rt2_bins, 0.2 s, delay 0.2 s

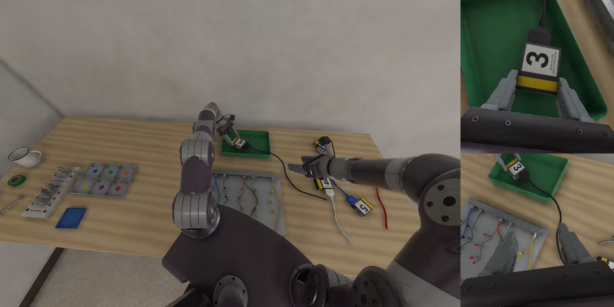R 427 -28 1030, 33 58 -75, 87 -50 -1, 64. L 539 330 847, 0 -66 -75, -100 1 -2, 60. Base. Camera 5 39 1560, 50 30 -82, 51 -86 0

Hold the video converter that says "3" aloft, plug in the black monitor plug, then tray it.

0 128 128 128 128 128 128 82 128 128 124 129 128 128 121 128 128 128
